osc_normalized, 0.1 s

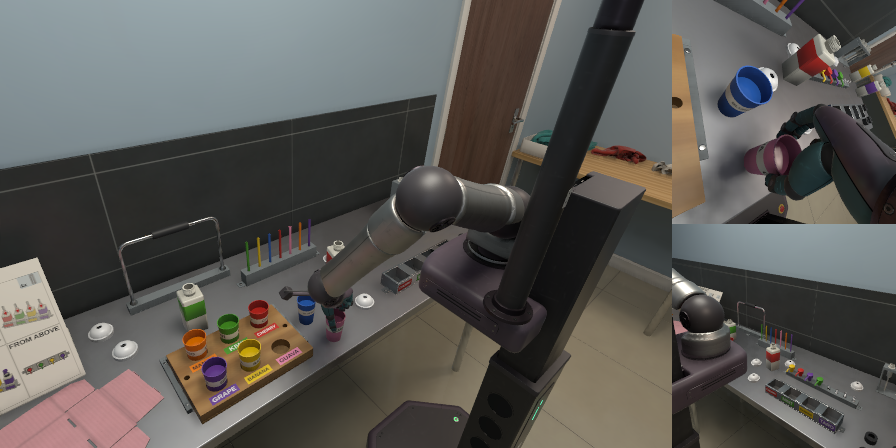R 307 264 68, -12 -13 -98, 71 -70 0, 45, tips 15 15 124, 24 74 125, 6 75 126, -10 40 62, -21 39 56. Base. Camera -256 783 828, 64 -57 -52, -64 -77 5

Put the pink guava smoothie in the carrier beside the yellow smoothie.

[0.010, 0.043, 0.055, -0.002, 0.001, 0.014, 0.36, 0.000, 0.000, 0.000, 0.000, 0.000, 0.000, 0.000, 0.000, 0.000, 0.001, -0.001, -0.009, 0.000, 0.000, 0.000, 0.000, 0.000, 0.000]
